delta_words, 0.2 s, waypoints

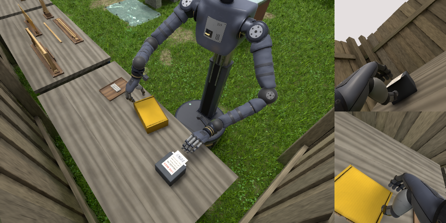R -164 869 780, 29 96 4, -84 28 -48, 55, tips 15 12 124, 21 82 125, 4 82 125, -13 82 121, -28 84 109. L 113 922 470, -63 54 -55, 41 84 36, 40, tips 15 -19 124, 21 -74 125, 4 -75 125, -12 -75 122, -28 -77 109. Base. Camera 1005, 1 79 61, 100 -1 0

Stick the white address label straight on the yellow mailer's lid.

R near 1t500500500i500500500m500500500r500500500l500499500 L right 0 close 1t500500500i500499499m500499500r500500500 B500500500
